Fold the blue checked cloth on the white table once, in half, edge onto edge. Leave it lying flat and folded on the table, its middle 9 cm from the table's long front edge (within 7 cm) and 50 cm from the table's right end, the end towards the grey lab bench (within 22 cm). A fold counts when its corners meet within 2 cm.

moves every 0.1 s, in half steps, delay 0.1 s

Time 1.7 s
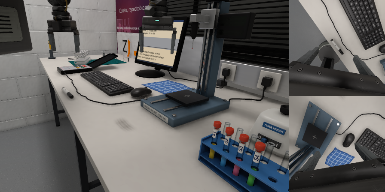C521 R512522430500600500402500521110e520419377 L411526456500600500598500479110e361416443

hold
R499498502500496500500 L500498500
R500498506500492500491 Le496504507
R503498516500482500500 L500494500
R505496523500472500490 L498492499e491504510
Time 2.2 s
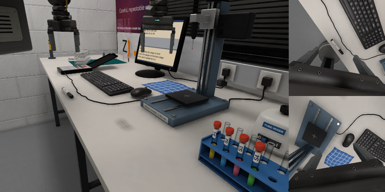C521 R512522431500600500401500515101e520419379 L411526456500600500598500479110e360416444

R506494534500460500500 L500488500e490500505
R508492540500450500490 L500486500
R510490547500442500500e487504534 L499482502
R511490548500438500489e496514532 L498480499
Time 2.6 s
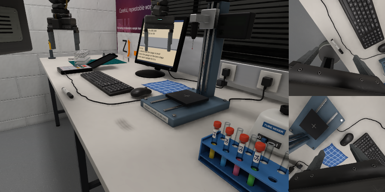C521 R514521439500600500401500483081e517418385 L411523456500600500598500479110e359416444

R513490549500436500500e493512534 L500482500
R517490546500436500490e492510531 L501482498
R518490540501436498500e491510527 L500482500
R520490534501436498490e490508524 L498482499
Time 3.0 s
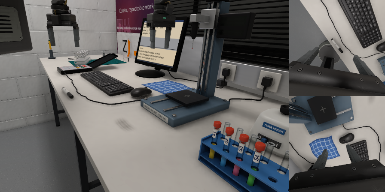C521 R517519448500600499418500443059e515421391 L411520456500600500598500479110e358413443

R522490530502438501500e489502522 L498482499
R527490526500438500490e494508519 L498480499
R528490522500438500500e497508516 L500482500
R528492522500438500494 L500482500
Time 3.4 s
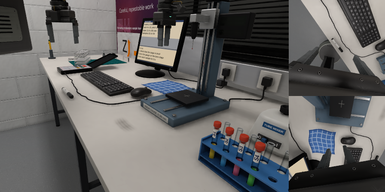C521 R522517453500600500448500414039e514422395 L410516456500600500598500479110e357411441

R525492519500444500500 L500484500
R520492515501452498497 L500486500
R515494511501464498500e495504509 L500490500
R510496508502478501500 L500492500
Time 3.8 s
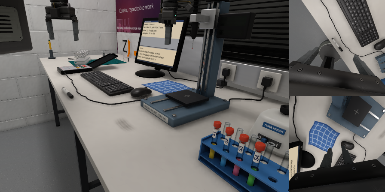C521 R526515457500600500479500402030e511422398 L410513456500600500598500479110e356410441

R507500504500488500500
hold
hold
hold
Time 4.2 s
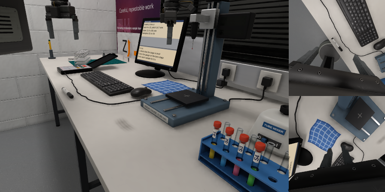C521 R527516457500600500485500401030e511423399 L411513456500600500598500479110e356410440

R498498499
hold
hold
R500502500 L498504499
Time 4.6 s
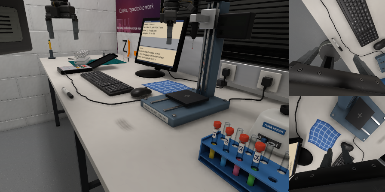C521 R527515457500600500485500401030e511423399 L411513456500600500598500479110e356410440

R500512500e501512498 L498512499e500512500
R500526500e501528498 L498526499e500526500
R500540500e501540498 L500540500e500540500
R500550500e503548499 L500550500e501548503
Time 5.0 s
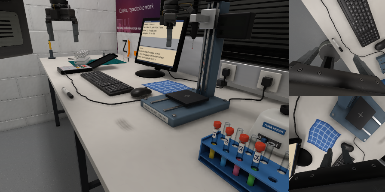C521 R527520457500600500485500401030e512427399 L410518456500600500598500479110e356414440

R500556500e502550501 L500556500e503552503
R500554500e502550501 L500554500e501550503
R500548500e500546500 L500548500e502548501
R498544499e501546498 L500544500e500546500
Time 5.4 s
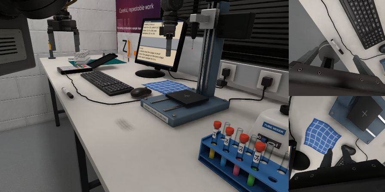C521 R527531457500600500484500401030e512437399 L411528456500600500598500479110e356424441

R498544499e501544498 L500544500e500546500
R500542500e501544498 L500542500e498544499
R500542500e501544498 L500542500e498542499
R500542500e501544498 L500542500e498542499
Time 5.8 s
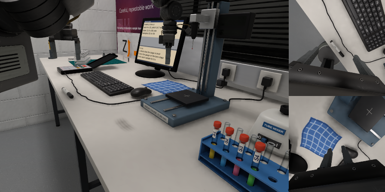C521 R527539457500600500484500401030e512446399 L411537456500600500598500479110e356433441

R498542499e501542498 L498542499e500544500
R500544500e500542500 L498544499e500544500
R500542500e500542500 L500542500e500542500
R500542500e501542498 L500542500e500542500
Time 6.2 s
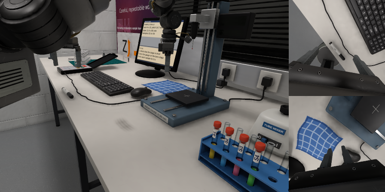C521 R527548457500600500484500401030e512454399 L410546456500600500598500479110e356442441

R500540500e501542498 L500540500e500542500
R500536500e499540497 L498536499e497540497
R500524500e497530497 L500524500e496532494
R498510499e497514497 L500510500e497516495
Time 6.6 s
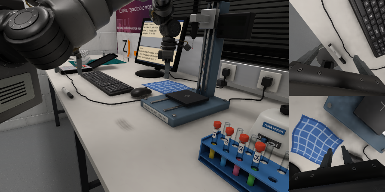C521 R527555457500600500484500401030e512462399 L411553456500600500598500479110e356449441

hold
hold
R500502500
hold
